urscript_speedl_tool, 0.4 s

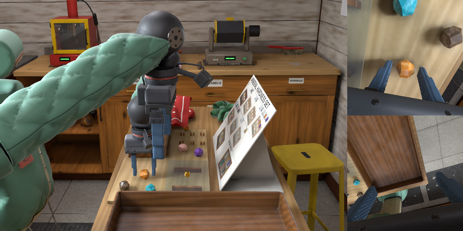R -26 313 734, 0 100 0, -10 0 -100, 110. L -101 592 1135, 0 100 0, -100 0 -2, 48. Camera 628, 0 34 94, 100 1 0

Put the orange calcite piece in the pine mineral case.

speedl(in_tool([0.000, 0.000, 0.000, 0.00, 0.00, 0.00]), a=5) # right
rq_move(0) # right
speedl(in_tool([-0.001, 0.001, 0.001, 0.01, 0.01, 0.01]), a=5) # left
rq_move(204) # left
